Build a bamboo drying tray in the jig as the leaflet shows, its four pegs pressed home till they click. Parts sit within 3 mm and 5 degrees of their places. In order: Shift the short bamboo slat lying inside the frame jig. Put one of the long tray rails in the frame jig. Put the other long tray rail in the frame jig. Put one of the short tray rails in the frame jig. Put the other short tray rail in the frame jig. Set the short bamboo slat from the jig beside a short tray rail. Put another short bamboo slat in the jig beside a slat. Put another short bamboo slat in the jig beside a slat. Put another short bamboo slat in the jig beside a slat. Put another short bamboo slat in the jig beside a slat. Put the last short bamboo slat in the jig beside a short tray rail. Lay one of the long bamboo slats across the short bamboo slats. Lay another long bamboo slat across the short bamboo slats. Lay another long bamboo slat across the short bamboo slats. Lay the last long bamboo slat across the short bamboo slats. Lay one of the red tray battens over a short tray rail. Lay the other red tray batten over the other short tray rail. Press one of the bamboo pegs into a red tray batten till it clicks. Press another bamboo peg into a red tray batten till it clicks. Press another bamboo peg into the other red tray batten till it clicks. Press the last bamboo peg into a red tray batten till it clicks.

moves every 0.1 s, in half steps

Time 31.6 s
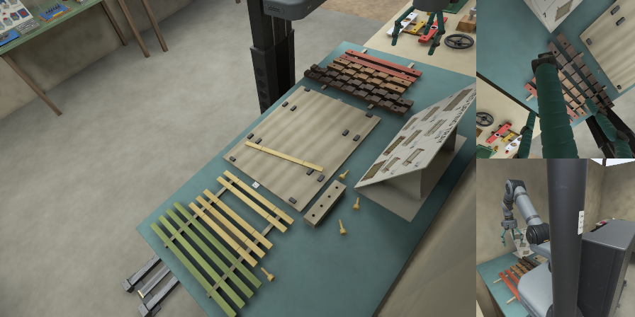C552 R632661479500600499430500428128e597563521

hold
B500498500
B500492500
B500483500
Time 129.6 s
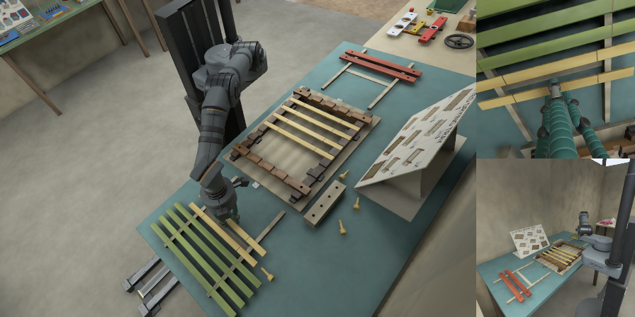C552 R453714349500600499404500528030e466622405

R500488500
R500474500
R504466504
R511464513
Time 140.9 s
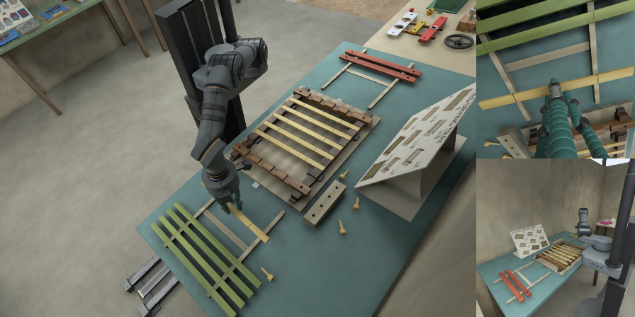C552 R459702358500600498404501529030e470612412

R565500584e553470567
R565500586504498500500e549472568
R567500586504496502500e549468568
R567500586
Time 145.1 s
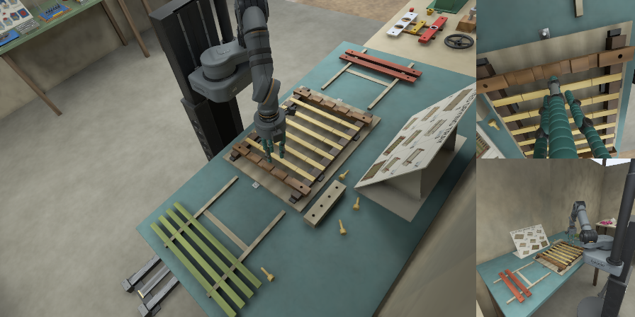C552 R494703403500600498403500523039e490594451

B500446500
B500443500
B500444500
B501448500
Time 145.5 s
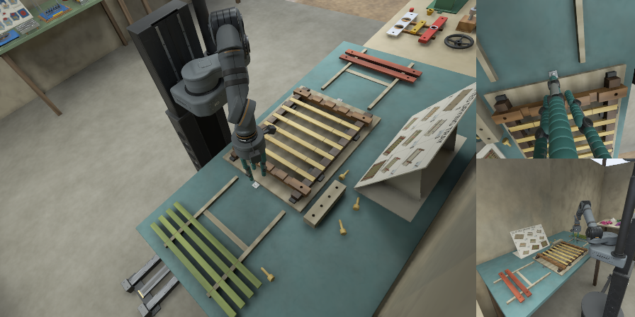C552 R476703385500600498403501523039e472594434

B501457500
B499469500
B500483500
hold
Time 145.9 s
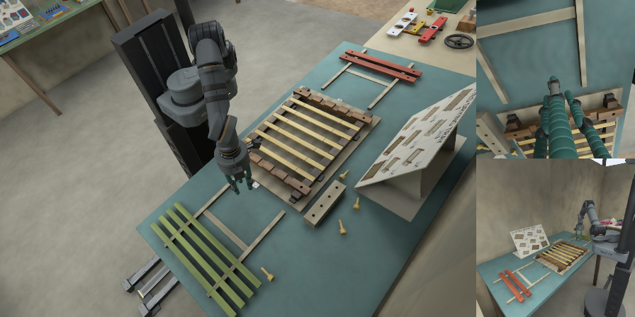C552 R465703374501600499403501523039e462594423

hold
hold
hold
hold
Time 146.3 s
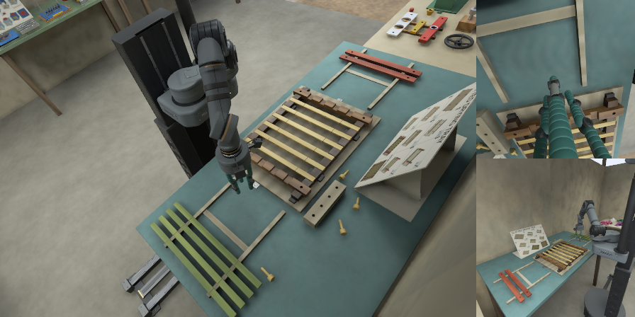C552 R466703375500600498403501523039e462594423

hold
hold
hold
hold
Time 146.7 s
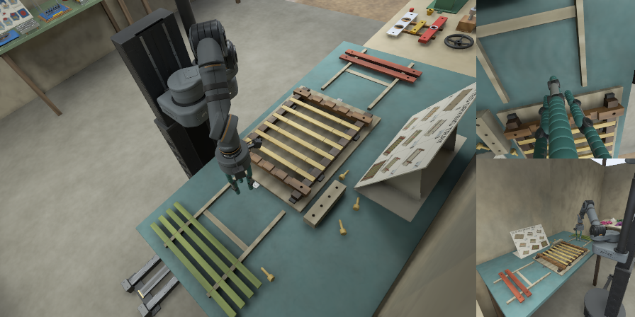C552 R466703375500600498403501523039e462594423

R491494485500500500503
R481490468
R466488447
R454488430502502500500
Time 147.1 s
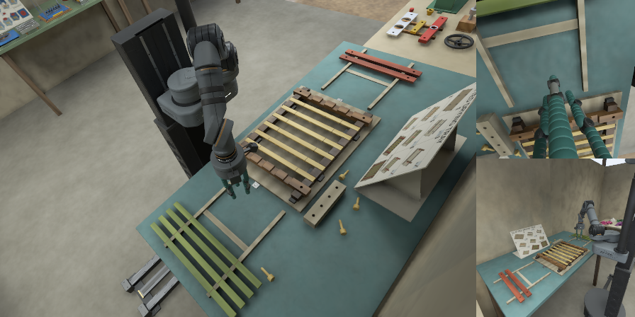C552 R463701370500600499403500523042e460594418

R446492419
R445500415500502500500
R447504417500502500500
R448510422500502500500
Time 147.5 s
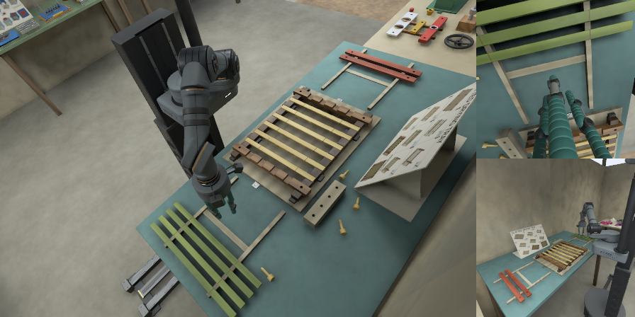C552 R450700350500600500403499524042e454600402

R457524432
R466534447
R479536468
R491534485
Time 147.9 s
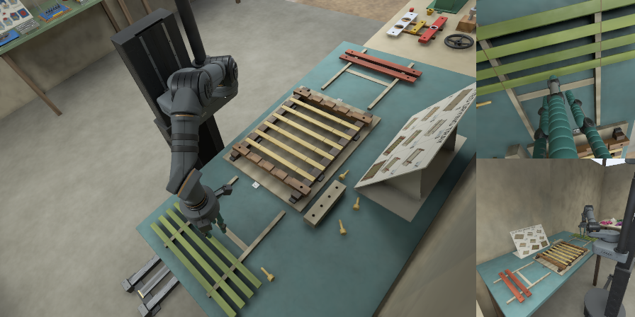C552 R442705339500600501403499525042e449608391

R498520496e500520500
hold
hold
hold
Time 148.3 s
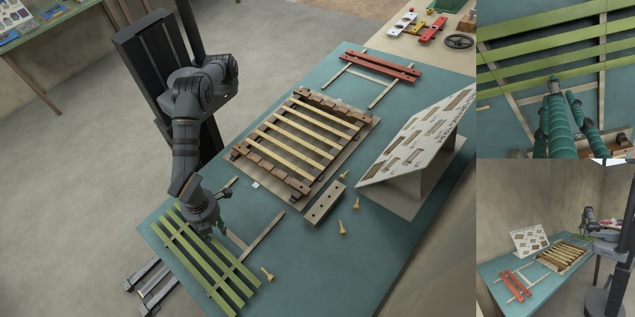C552 R442709338500600500403500525042e449610391

R502510500498502500500
R502518500
R500516500498500500500
R500510500
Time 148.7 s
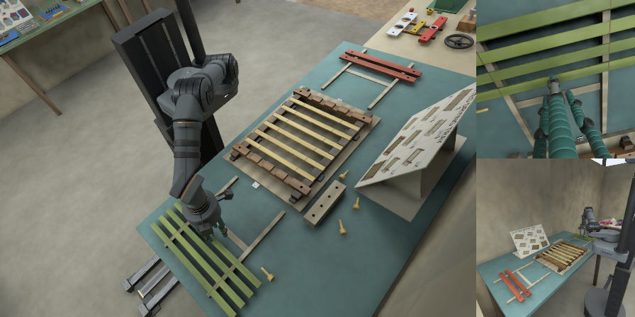C552 R442712338500600499403500526042e449612391

R502506504
R505506506
R509506511
R511506513
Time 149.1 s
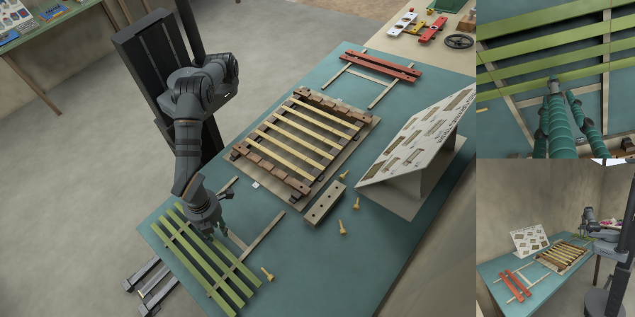C552 R443712338499600498403500525042e450611392

R511506511
R507504509
R505500506
R502496502
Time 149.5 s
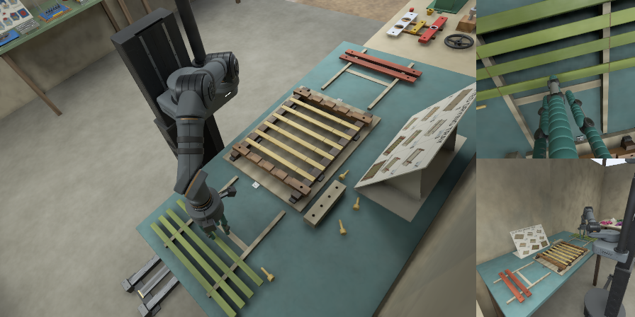C552 R444712340500600498403500526042e451611393

R495494494
R485494485
R481496482
R483496485
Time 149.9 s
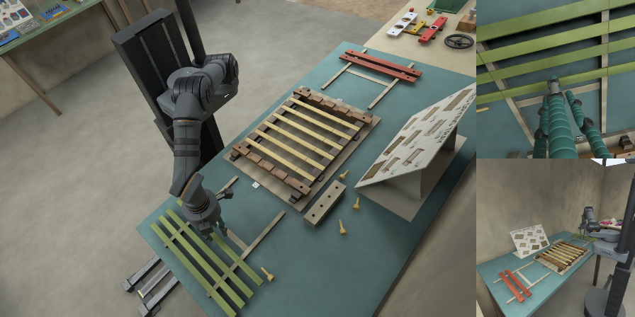C552 R442711338500600499403500526042e449611391

R491496491
hold
hold
hold
R502506502500502500500
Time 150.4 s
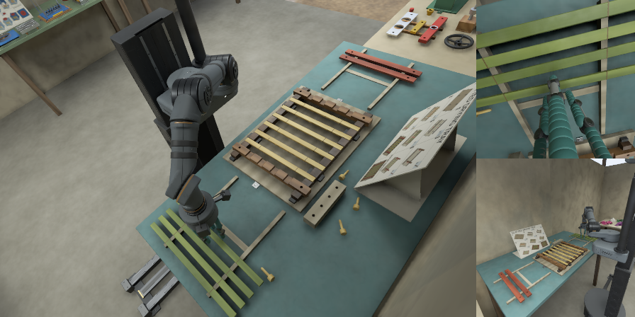C552 R440710336500600499403500526042e448611390

R504512504
R504514502502502500500
R502512500
R500508500
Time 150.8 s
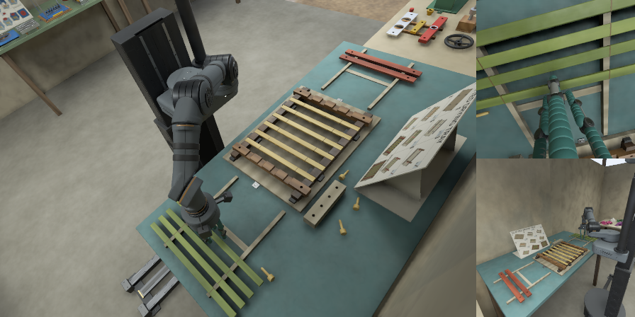C552 R441713337500600500404500527042e449613389

hold
hold
hold
R500500500500500500478
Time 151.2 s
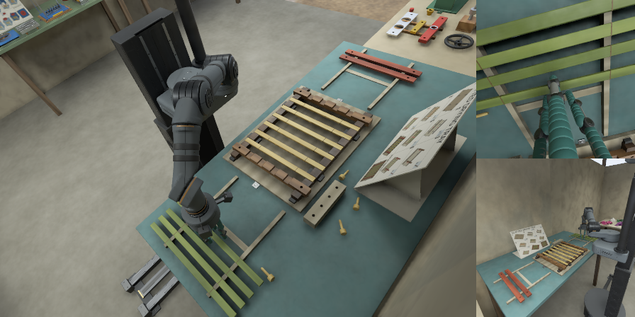C552 R441713337500600500404500527042e449613389

hold
hold
hold
hold
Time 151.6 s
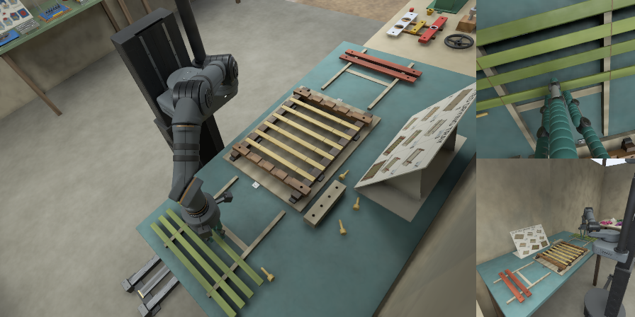C552 R441713337500600500404500527031e449613389

hold
hold
hold
R500498500
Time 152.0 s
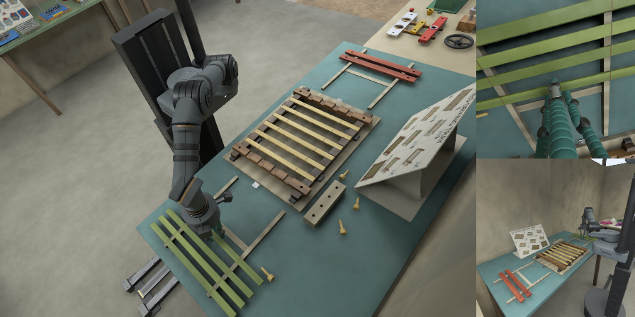C552 R441713337500600500404500527030e449613389

R500488500
R500476500
R506464504500496500500
R515458513500490500500
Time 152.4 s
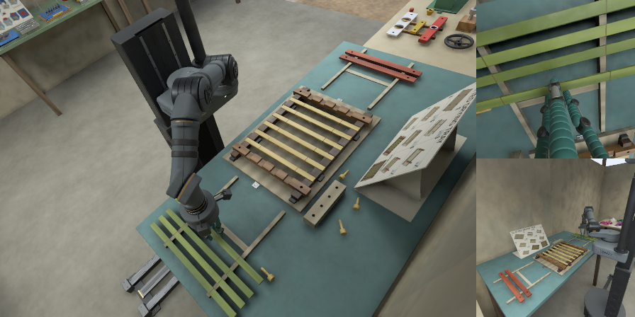C552 R442708337500600499403500526030e449609391

R537458533500482500500
R562464551500476500500
R575478562502470500500
R579492567502466500500e546482556
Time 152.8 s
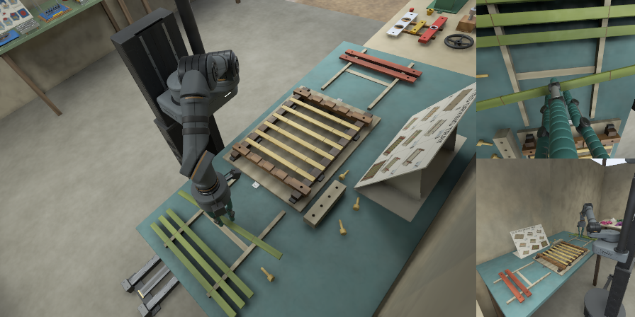C552 R454701347500600498400500508030e456601401

R577500564502466500500
R575500562502464500500
R572500558502464500500
R568500556502464500500
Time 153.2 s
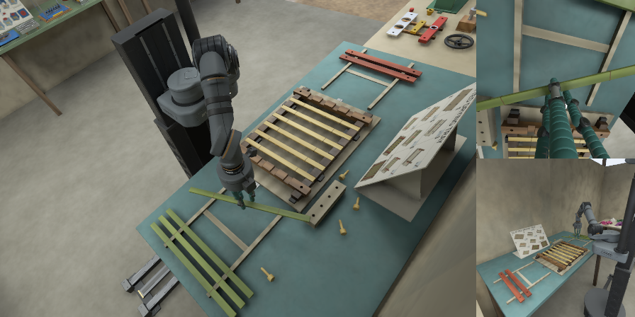C552 R468701360500600499401500484030e465598412

R566500556502464500500
R566500556502464500500
R566500554500464500500
R564500553500464500500
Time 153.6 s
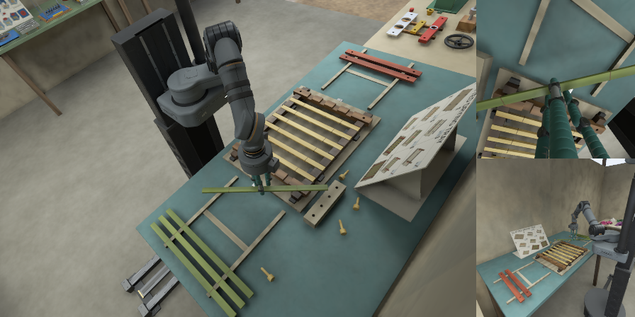C552 R485701373500600499411499454030e473595421

R562500553502462500500
R564498553502464498500
R566500554502464498500
R566500556500464500500e531504543
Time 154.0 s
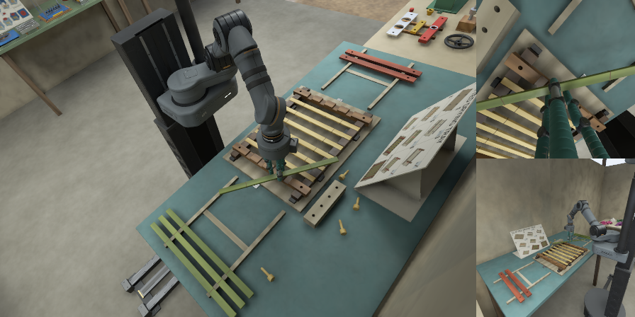C552 R500701385500600500428500430030e480593429

R568500558500464500500
R571498560500464500500
R575500560500464500500
R577502562502464498500
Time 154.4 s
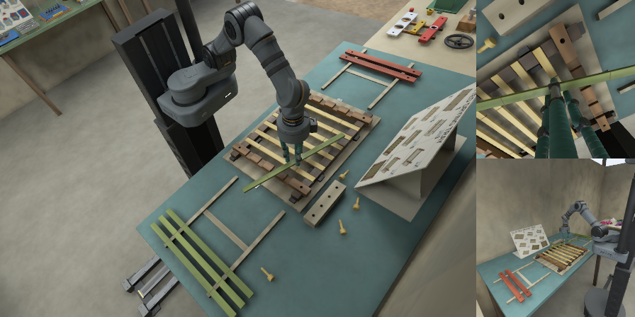C552 R515701399499600499450499413030e487594438

R579500567502466498500
R577500564500472500500
R573502560500478500500
R566506554500482498500
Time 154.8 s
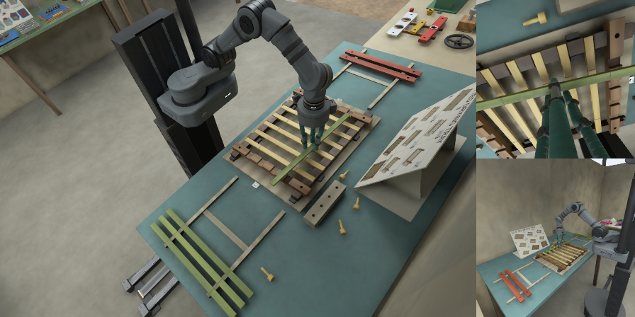C552 R533701413499600500471500404030e497595446

R549510538
R530512525500498498500
R513508511
hold
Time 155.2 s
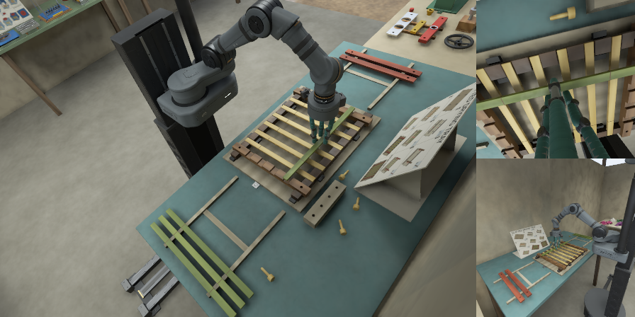C552 R540703419500600500475500403030e501598449

hold
hold
R500500500
R502502500
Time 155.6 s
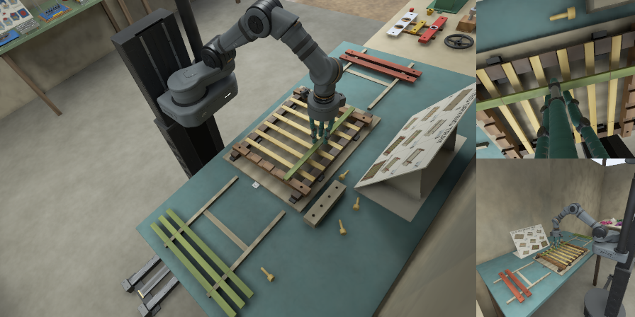C552 R540703419500600500475500403030e501598449

R502508500
R500512500498498500500
R500512500
R500512500
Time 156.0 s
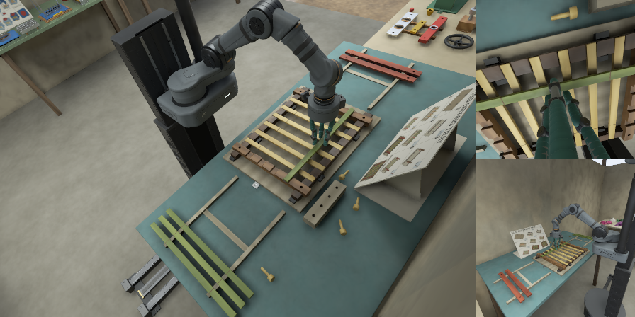C552 R540706419500600499476499403030e501599449

R500512500
R500510500e502512500
R500506500e500510502
R500502500500500500510
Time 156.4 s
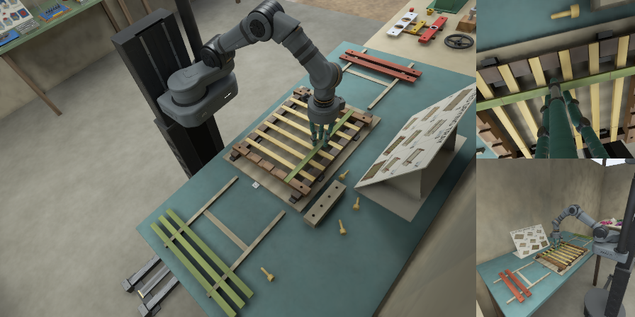C552 R540708419500600499476499403030e502601449

R500502500500500500509
hold
hold
hold
hold
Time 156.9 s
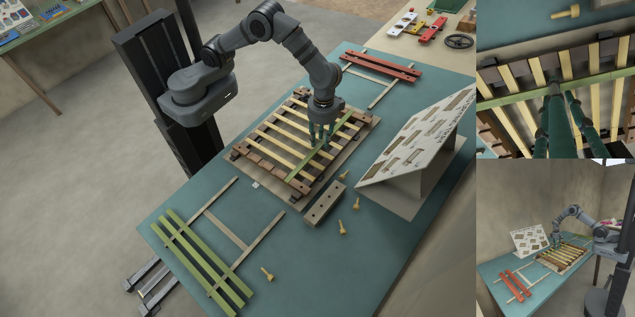C552 R540708419500600499476499403039e502601449

R500488500
R498476498
R489474491500504500503
R476478478500508500500
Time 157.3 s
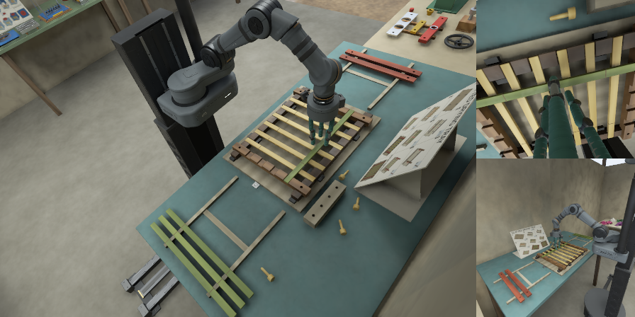C552 R539704419500600499475499403040e500598450

R453486460500514500500
R436492447500520500500
R427496438502526500500
R423498438502530502500
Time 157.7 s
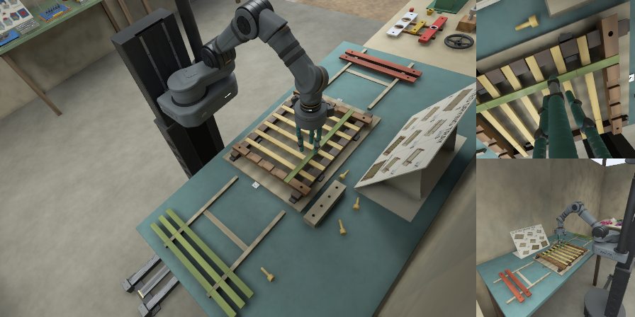C552 R529702409501600499464499407042e493595443

R423500436500532502500
R425500438500534500500e461500465
R429500440500536500500e463506467
R430500442500536502500
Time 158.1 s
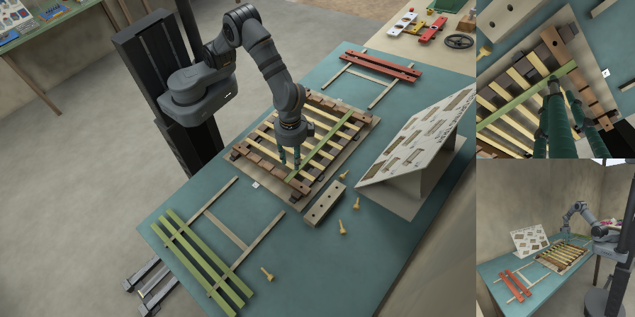C552 R510702394501600500438500421042e484594435

R432500442500534502500
R434500444500534502500
R434500446500536502500
R438500447498536500500
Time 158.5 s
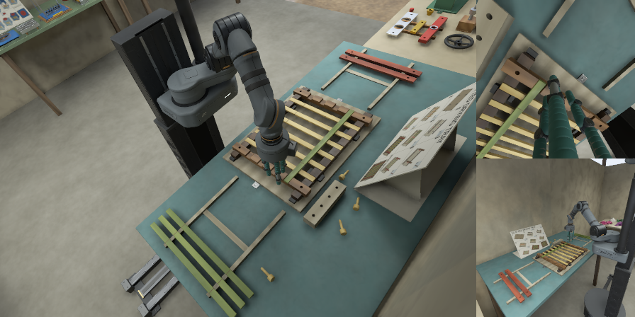C552 R497702383500600500421500438042e477595426

R436500447498536500500
R436500447500534500500
R436500447500534500500
R434500444500536502500
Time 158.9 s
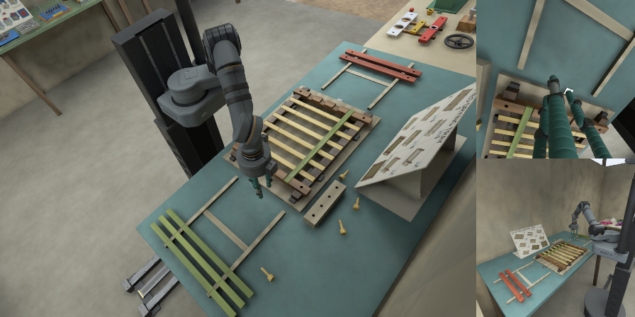C552 R480702369500600500406500465042e470596418

R432500444500536502500
R432500442500534500500e465518457
R431502440500534500500e463522457
R427500438498534500500
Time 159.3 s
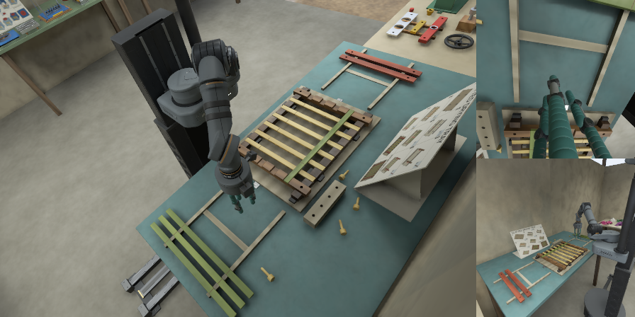C552 R467702358500600501401500489042e462600407

R425500436498534500500
R423500436500532500500
R425502436500528500500
R427508438498522500500
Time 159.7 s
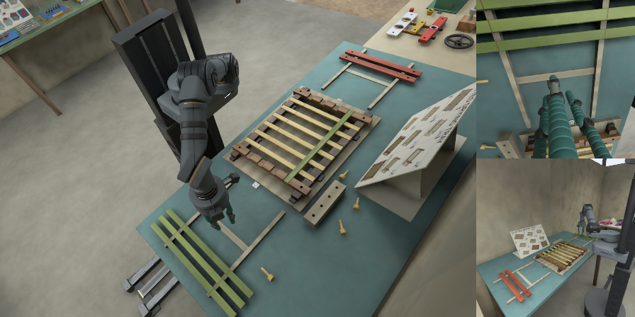C552 R448702342500600501401500517042e453604395

R436516447498516500500
R445526455498510500500
R466532469
R483530485
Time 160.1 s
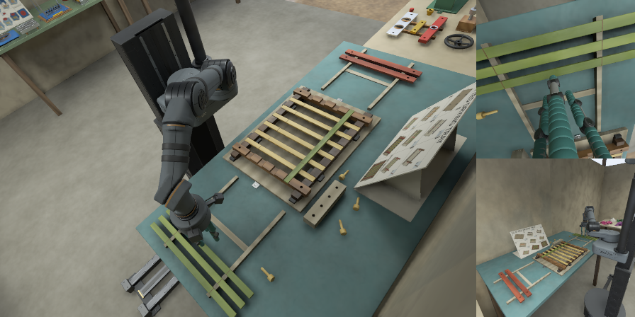C552 R436707332500600501403500525042e445611385

R496516496498500502500
R500504500
hold
hold
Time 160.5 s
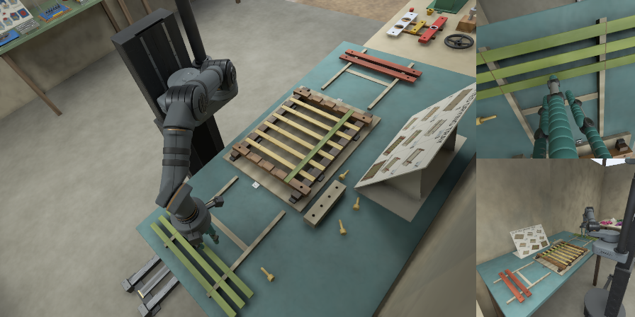C552 R436709332500600500403500525042e445612385

R498508498498500500500
R498516498
R500516500498500500500e502518504
R500510500e502512506
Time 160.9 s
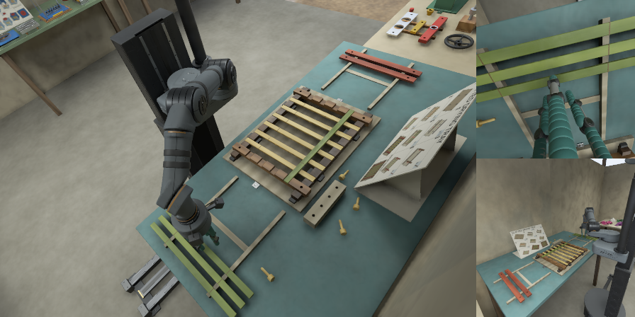C552 R435711331500600499403500525042e445614385

R502506502
R506506504
R507504509
R511504511
